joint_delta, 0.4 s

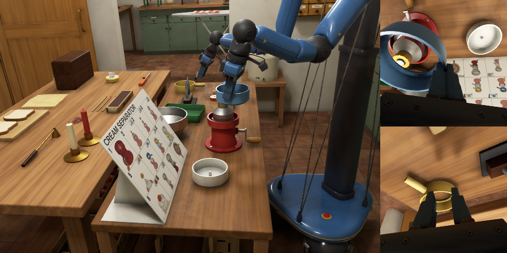R joints 36 5 97 -4 -77 8, 463 -508 111, 30 -29 -91, 69 72 0, 29. L joints 3 36 79 11 -104 -44, 667 205 253, 18 -18 -97, 71 71 0, 5. Torso joints 777. Base. Camera 1182 1211 664, -31 -85 -42, -93 37 -6

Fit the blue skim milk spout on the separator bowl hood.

R566633320490459568500 L458536439514505413496 B500500500
